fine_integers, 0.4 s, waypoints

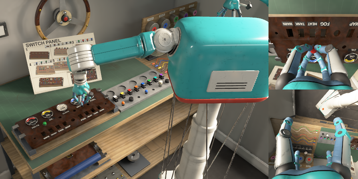R 387 -160 474, 0 0 -100, 0 100 0, 126, tips 0 -73 123, 72 0 123, 0 72 123, -72 0 123. L 152 614 124, 0 -1 -100, -99 17 0, 11, tips 0 14 123, 11 0 122, 0 -11 123, -12 0 122. Base. Camera -996 509 1111, 78 -11 -62, -9 -99 6
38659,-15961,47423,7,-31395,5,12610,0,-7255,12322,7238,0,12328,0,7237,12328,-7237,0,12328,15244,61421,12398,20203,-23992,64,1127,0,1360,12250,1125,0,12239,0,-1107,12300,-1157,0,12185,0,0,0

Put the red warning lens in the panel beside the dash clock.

38685,-15956,47423,6,-31403,7,12610,0,-7253,12323,7235,0,12329,0,7235,12329,-7235,0,12329,10952,70185,12117,20197,-24007,22,0,0,340,11634,-176,100,11439,0,483,11303,142,100,11586,-2,0,5
